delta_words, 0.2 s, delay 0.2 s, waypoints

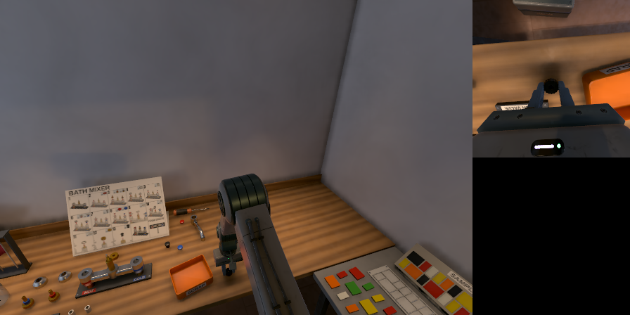R -31 810 561, 0 100 0, -95 0 -30, 28. Base. Camera 839, 0 45 89, 100 0 0

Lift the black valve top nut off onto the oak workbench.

R down 16 away 1 tipaway 0 close 9 B500500500
